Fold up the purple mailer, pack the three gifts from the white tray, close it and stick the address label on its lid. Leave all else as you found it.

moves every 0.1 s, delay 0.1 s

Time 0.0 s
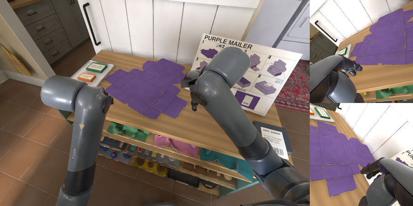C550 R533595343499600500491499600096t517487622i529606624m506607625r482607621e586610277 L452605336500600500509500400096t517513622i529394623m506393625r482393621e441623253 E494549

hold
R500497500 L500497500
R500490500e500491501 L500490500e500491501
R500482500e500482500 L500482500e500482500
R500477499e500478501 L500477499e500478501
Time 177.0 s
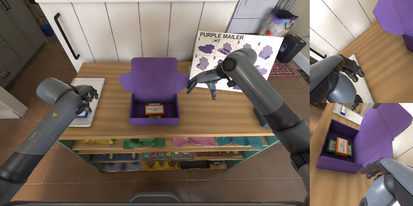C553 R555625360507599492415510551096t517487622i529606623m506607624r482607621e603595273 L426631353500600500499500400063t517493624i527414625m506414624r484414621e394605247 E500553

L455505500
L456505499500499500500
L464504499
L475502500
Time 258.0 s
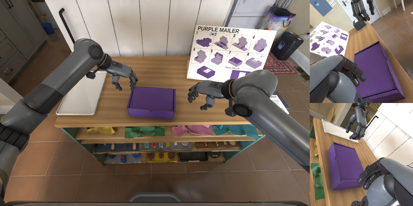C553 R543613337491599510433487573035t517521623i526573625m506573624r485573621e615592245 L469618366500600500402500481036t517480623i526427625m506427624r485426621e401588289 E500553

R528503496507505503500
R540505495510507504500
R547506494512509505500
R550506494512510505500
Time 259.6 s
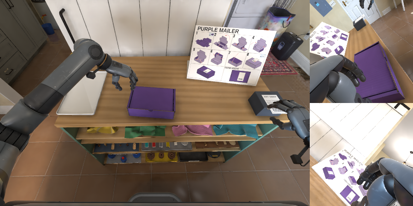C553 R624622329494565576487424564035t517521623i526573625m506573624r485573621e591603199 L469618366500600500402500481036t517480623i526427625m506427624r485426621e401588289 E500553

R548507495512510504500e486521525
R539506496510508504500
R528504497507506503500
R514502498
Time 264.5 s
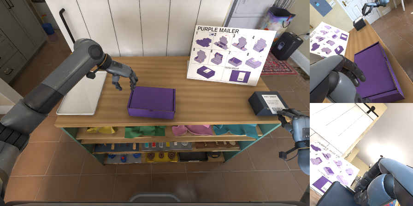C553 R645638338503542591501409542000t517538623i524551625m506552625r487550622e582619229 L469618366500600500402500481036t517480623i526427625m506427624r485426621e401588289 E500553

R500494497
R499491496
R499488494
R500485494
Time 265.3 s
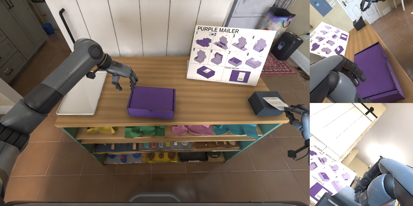C553 R645625336503543590502410543000t517539623i524551625m506551625r487547620e583617223 L469618366500600500402500481036t517480623i526427625m506427624r485426621e401588289 E500553

R500487500e503498496
Re501500499
hold
hold
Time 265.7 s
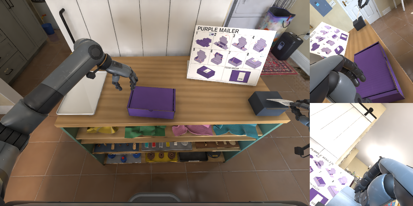C553 R645619336503543590502410543000t517539623i524551625m506551625r487547620e585616220 L469618366500600500402500481036t517480623i526427625m506427624r485426621e401588289 E500553

R487499503501501500500 L505501508500502500500r500503500
R473497506 L510502516500503500500t500494499i500503499m500501500
R461497509500502500500e483503485 L514504524500504500500t500498500i500502500r500501500
R454497510499503500500 L516504528500506500500t500496500i500502500r500501500
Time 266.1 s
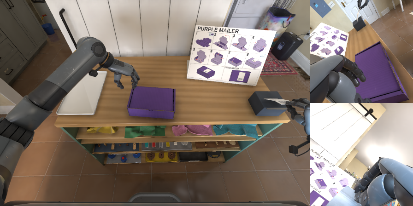C553 R640618338504542591502409542000t517539623i524551625m506551625r487547620e581617219 L471619370500600500401500484035t517479623i526428624m506427624r485429621e404587293 E500553

R450496510 L515503524500505500500t501489498i500506499m500503499
R450495509500502500500 L511502517500503500500t500500501i500499500m500499500
R450495508e487498486 L505501508t500493499i500504500m500502500
R449496508500502500500e493496486 L501500502t499506501i500498501m500501501
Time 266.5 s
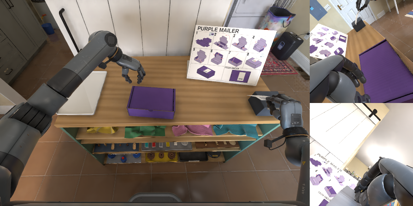C553 R619617342507543590504410543000t517539623i524551625m506551625r487547620e573618212 L477620380500600499400500491024t517471622i525432624m506429624r485429621e415584302 E500553

R449497508e499495487 L500500500501500500500m500501501
R450496508500501499500e512492488 L500500500t500505501
R450496508501501500500e526487492
R450497507501501500500e530487498
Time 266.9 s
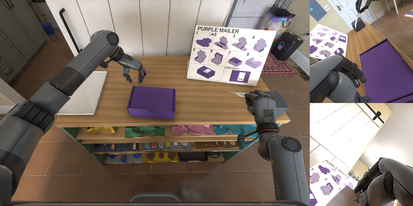C553 R597615347510543590504410542000t517539623i524551625m506551625r487547620e574615206 L478620380500600500400500491029t517476623i526431625m506430625r485429621e416584302 E500553

R450498506e520494505
R450498506e507502509
R449497506e498506512
R449497505499500500500e491509513
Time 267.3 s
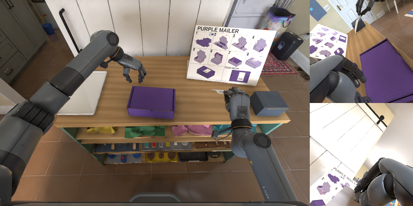C553 R575614350511542590505409542000t517539623i524551625m506551625r487547620e582612207 L478620380500600500400500491030t517476624i526430625m506430625r485429621e416584302 E500553

R450497504e486511513
R451498504500500500500
R450498504
R449498503
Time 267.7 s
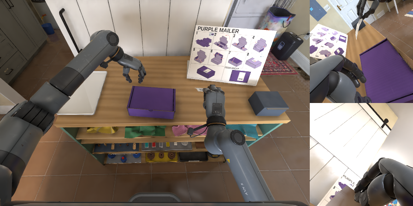C553 R553612352512542590505409542000t517539623i524551625m506551625r487547620e576617213 L478620380500600500400500491030t517476624i526430625m506430625r485429621e416584302 E500553

R450499502
R450500503e480508517
R450502504e488508524
R450505504e497507532
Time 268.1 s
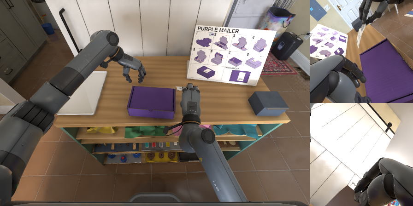C553 R530612354512542590505409542000t517539623i524551625m506551625r487547620e566622220 L478620380500600500400500491030t517476624i526430625m506430625r485429621e416584302 E500553

R451508504e500505538
R453510504e496503537
R462509503e495502532
R473506502e497501525
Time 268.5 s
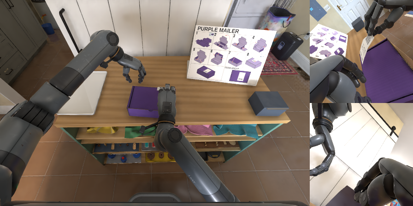C553 R509615356511542590505409542000t517539623i524551625m506551625r487547620e565624235 L478620380500600500400500491030t517476624i526430625m506430625r485429621e416584302 E500553

R486503500e499500514
R496501500m500494497r500499499
hold
hold
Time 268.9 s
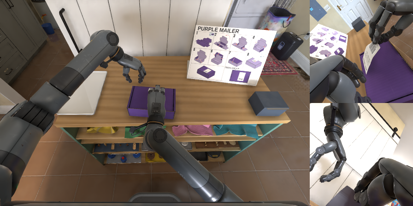C553 R501616357511542590505409542000t517539623i524551625m506551625r487547620e564624242 L478620380500600500400500491030t517476624i526430625m506430625r485429621e416584302 E500553

R497504500500502500500e498500504
R494508500500503500500e497499509
R493511499500502500500e500499512
R495514497500502500500e504498513 L503500500
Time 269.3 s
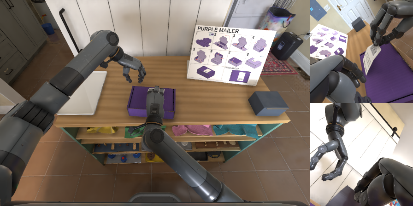C553 R500618357513542590506409542000t517539623i524551625m506551625r488546619e563624244 L478620380500600500400500491030t517476624i526430625m506430625r485429621e416584302 E500553

R497516495e504499508 L516500498501501500500
R499516494 L530501496502501500500
R501516493 L538502495502501500500
R501515492 L538504495502502500500
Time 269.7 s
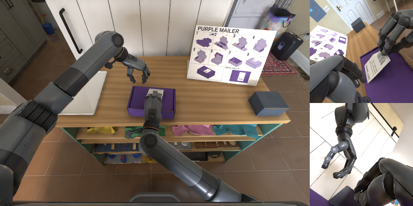C553 R499625355515542590507409541000t517539623i524551625m506551625r488546619e565623247 L485621379500600501400500492030t517476624i526430625m506430625r485429621e419585303 E500553

R500512494 L537507495502502500500
R499508496 L533512495502501500500
R499505497 L525520496502501500500
L516527496
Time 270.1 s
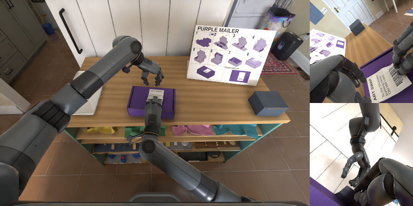C553 R499630352515542590507409541000t517539623i524551625m506551625r488546619e565624245 L500624377500600504400500494030t517476624i526430625m506430625r485429621e426586305 E500553

L507526497
L501520499
L499511499
hold
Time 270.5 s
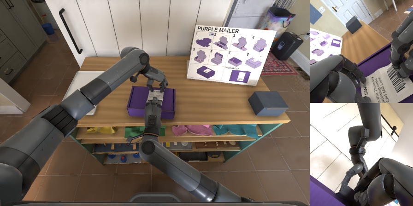C553 R498631352515542590507409541000t517539623i524551625m506551625r488546619e565624245 L505634376500600505400500495030t517476624i526430625m506430625r485429621e429590303 E500553

L500501500
hold
L500501500
L500504500i500499500
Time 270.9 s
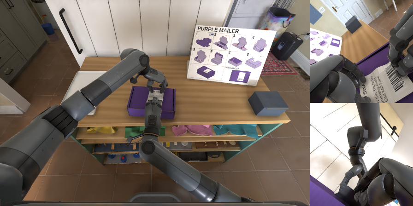C553 R498631352515542590507409541000t517539623i524551625m506551625r488546619e565624245 L505635376500600505400500495030t517476624i526431625m506430625r485429621e429590303 E500553

L500506500
L499507500
L499508500
hold
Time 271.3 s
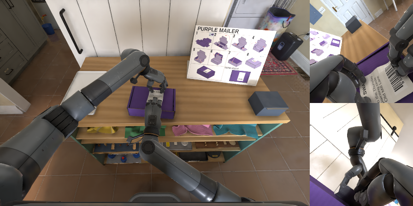C553 R499631352515542590507409541000t517539623i524551625m506551625r488546619e565624246 L505635376500600505400500495030t517477624i526431624m506430625r485429621e430590303 E500553

hold
R500499502t501507498i500496498m500497498 L499509500
R500498503t501500500i500499500m500499500 L499510500i500498501
R500497503t500499500i500501500m500501500r500501500
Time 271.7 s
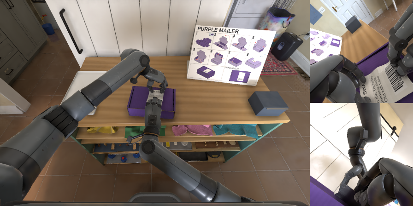C553 R499630353515542590507409541000t517539623i524551625m506552625r488546619e565624246 L505635377500600506400500495030t517477624i526431624m506430625r485429621e430590304 E500553

R500497503t500498500i500502500m500502500r500502500
R500498502t500498500i500503500m500503500r500503500
R500498502t500497500i500504500m500503500r500504500
R500497501t500491500i501511500m500511500r499514501 Li500497501
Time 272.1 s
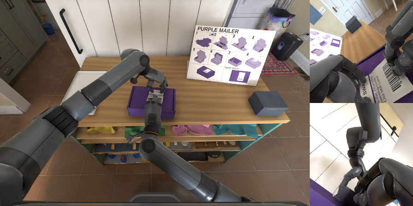C553 R499629353515542590507409541001t516536623i524553625m506554625r487548619e565624246 L505635377500600506400500495030t517477624i526431625m506430625r485429621e430590304 E500553

R500497501t500488500i501511500m500511500r499512501
R500498501t500489499
Rt501492499r499507501 Li500496501
hold
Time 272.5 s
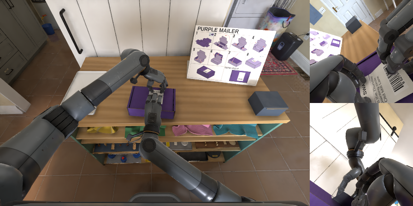C553 R499628353515542590507409541025t517523623i525564625m506565625r486560620e565624246 L505635377500600505400501495030t517477624i526431625m506430625r485429621e430590304 E500553

Rt501499500r500504500
Rt500502500r500502500
Rt500503500 Lt500499500i500495501
R500501500t500505500 Lt500498499
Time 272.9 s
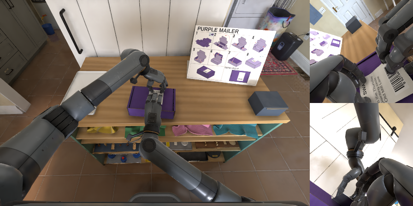C553 R498628353515542590507409541027t517521623i525565625m506565625r486565621e565624246 L505635377500600505400501495030t517477624i526431625m506430625r485429621e430590304 E500553

R500501496t500506501
R499501489t500506501
R498501482 Lt500499500
R497501477499500500500t500502500
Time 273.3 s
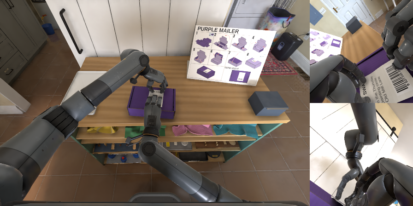C553 R498628349515542590507409541021t517527624i525565625m506565625r486565621e565624244 L505635377501600505400501495029t517476623i526431625m506430625r485429621e430591303 E500553

R496505474496499501500e506499485 Li501494501
R494508473494497501500
R494507478494497500500 L500511500t500501501
R495506486496498500500
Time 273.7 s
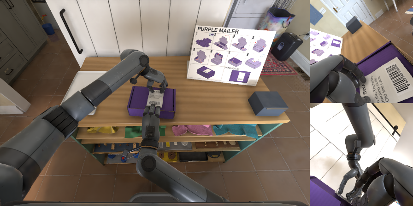C553 R495630337512547587506412547020t517529624i525565625m506565625r486565621e567624237 L505635377501600505400501495029t517475623i526431624m506430625r485429621e430591304 E500553

R497504494
R500502500499500500500 Li501494501
Lt500502500
hold
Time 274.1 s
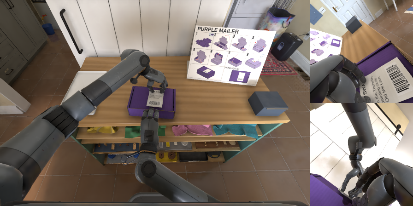C553 R494631334511550586506413549020t517529624i525565625m506565625r486565621e568623234 L505635377500600506400500495028t517475624i526431624m506430625r485429621e430590304 E500553

Lt500503500i501493501
hold
R500501503
Lt500503501
hold
Li501492502
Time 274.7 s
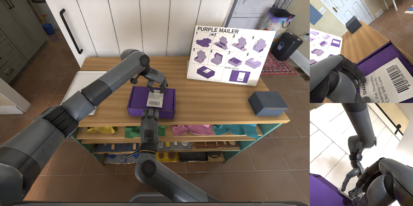C553 R494631335511550586506413549020t517529624i525565625m506565625r486565621e568624235 L505635377500600506400501495029t517476623i526431624m506430625r485429621e430591304 E500553

hold
hold
R502507504498500501500
R503513506496500501500 Lt500504501i501491501
R503517508495500501500
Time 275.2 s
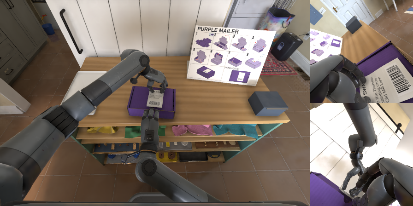C553 R495633335510551585507414551020t517529624i525565625m506565625r486565621e568624235 L505635377501600506400501495029t517476623i526431625m506430625r485429621e430591304 E500553

R503520510495500501500
R503521512495500500500
R502520512495499500500
R501516511
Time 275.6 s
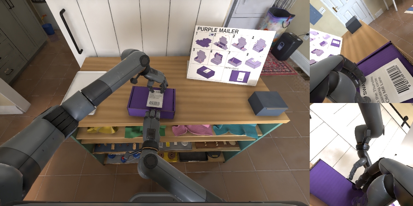C553 R496641339510557581507418557020t517529624i525565625m506565625r486565621e567624236 L505635377500600506400501495030t517476624i526429625m506430625r485429621e430590304 E500553

R501511509498500501500
R501506506 Lt501505501
hold
hold
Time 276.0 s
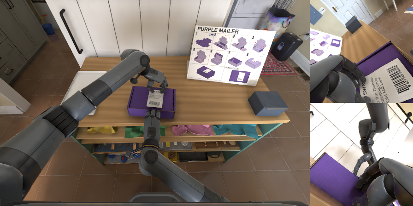C553 R496645341509559580507419559020t517529624i525565625m506565625r486565621e566624237 L505635377500600506400500495030t517476624i526429625m506430625r485429621e430590304 E500553

hold
L498510498i501494502
L498509495
L498508491t500505500
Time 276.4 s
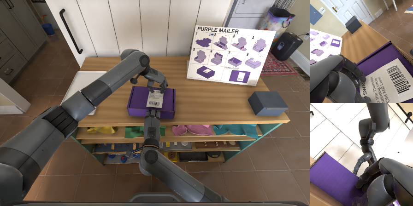C553 R496645341509559580507419559020t517529624i525565625m506565625r486565621e566624237 L505635376500600506400501495032t517477624i526428625m506430625r485429621e429591303 E500553

L498508488i500495501
L498508490t500501500i500497500
Lt500497500
Lt500496500i500500499
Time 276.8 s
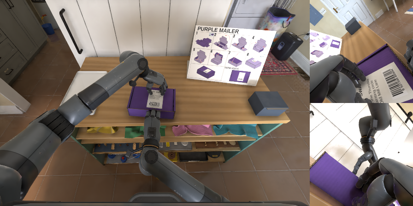C553 R496645341509559580507419559020t517529624i525565625m506565625r486565621e566624237 L504635373501600506400502494037t517481624i526425626m506430625r485429621e427592301 E500553

Lt500495500i500501500
Lt500495499i500503500
L499507494t501493498i500505499m500501499
L498507487t501490498i499508498m500502499
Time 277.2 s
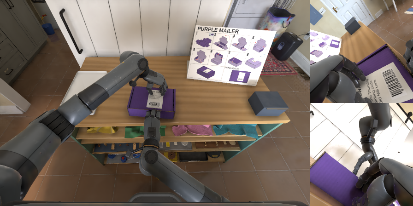C553 R496645341509559580507419559020t517529624i525565625m506565625r486565621e566624237 L504635373501600506400501494033t517478624i526426625m506430625r485429621e427592301 E500553

L497506482
L496506479t500494499i500505499m500502500
L496505479i500502500
L497505480t500501500m500500501
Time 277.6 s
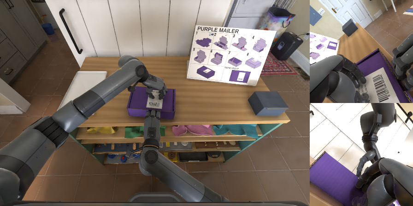C553 R496645341509559580507419559020t517529624i525565625m506565625r486565621e566624237 L503636365501600506400501495019t517468622i525434623m506432624r485429621e422595297 E500553

L498505480t500504501i500499501m500499500
L498505480t500505501i500498501
L497506484t500505501i500497501
Lm500499500
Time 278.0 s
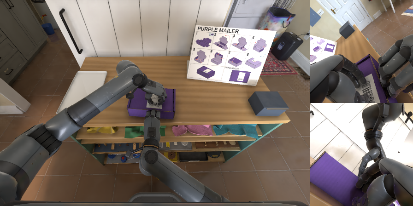C553 R496645341509559580507419559020t517529624i525565625m506565625r486565621e566624237 L502636357500600506400501494021t516471622i525434624m506432624r485429621e417598292 E500553

L499506497i500497501
Lt501503501
Lt501503501
Lt501503501
hold
R499495497t500495500i500505500m500505500r500505500 L499501499t501504501i500496501m500498501r500499500
R498484491t500489500i501510500m500512499r499511500 L499491499t501510501i501490501m500492501r499493501
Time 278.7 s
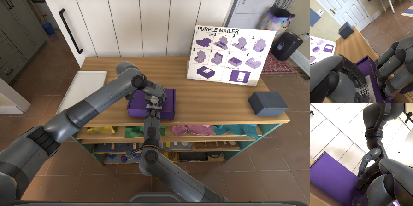C553 R496645341509559580507419559020t517529624i525565625m506565625r486565621e566624237 L502636356500600505400501495024t516473623i525433624m506431624r485429621e417598292 E500553

R502471487501501500500t500485500i501515500m500516500r499515500e507499492 L491484504500498500500t500516501i501485501m500487501r499488501
R510461485502502499500t500484500i501516500m500516500r499516500 L477481513500495500500t500515500i501486500m500486500r499487500
R521459489503502499500m500510500 L466484518499493500500
R531463496504501500500 L463485520499493500500
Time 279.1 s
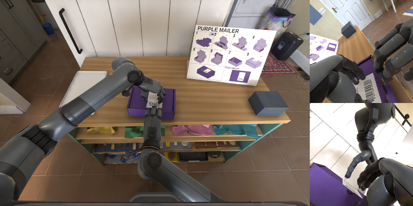C553 R498633336510558581508419558049t517515624i526579625m506581625r484580621e569623232 L497631358500600505400500491051t517486624i527420625m506419625r484419622e414596292 E500553

R537470503506501499500 L463486520498493500500
R543475508507502499500 L464485520498493500500i500499500
R545480511507502499500 L464485519499492500500
R546485514507501499500 L463485519499492500500
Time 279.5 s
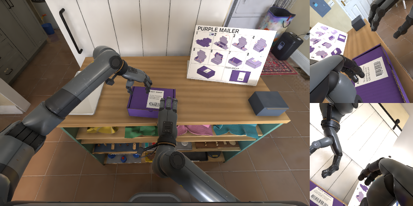C553 R514619336513552585508415551060t517509624i527585625m506585624r484585621e580619228 L481624367500600502402500480059t517491623i527416625m506415625r484415621e408592292 E500553

R541489513507501499500e529485501 L463485519499493500500
R532493511505501500500 L463486520499493501500
R520496508503501500500 L468488517498493501500
L475490513499495500500
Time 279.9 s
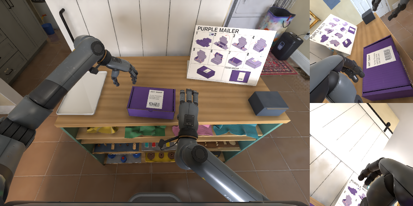C553 R531614341514544589508410543060t517509624i527585625m506585624r484585621e593613227 L465617376499600501405500469060t517491623i527415625m506415625r484415621e404587292 E500553

L484493508500497500500
hold
R500500500
hold
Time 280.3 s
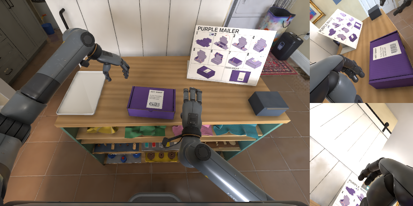C553 R533613342515543589508410542060t517509624i527585625m506585624r484585621e594613227 L458614380499600500407499464060t517491623i527415625m506415625r484415621e403585293 E500553

hold
R500500500
hold
R500499498
L500500500
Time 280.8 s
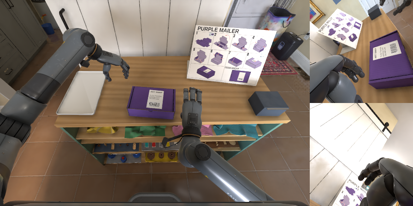C553 R533613342515543589508410542060t517509624i527585625m506585624r484585621e593613227 L458614380499600500407499464060t517491623i527415625m506415625r484415621e403585293 E500553

R500500499
hold
hold
hold
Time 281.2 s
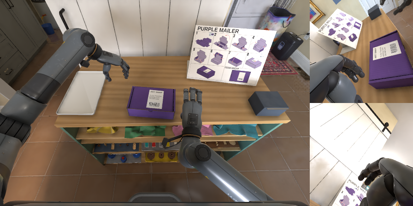C553 R533613342515543589508410542060t517509624i527585625m506585624r484585621e593613227 L458615380499600500407499464060t517491623i527415625m506415625r484415621e403585293 E500553

hold
hold
hold
hold
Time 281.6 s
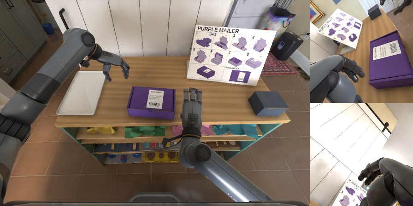C553 R533613342515543589508410542060t517509624i527585625m506585624r484585621e593613227 L458615380499600500407499464060t517491623i527415625m506415625r484415621e403585293 E500553

hold
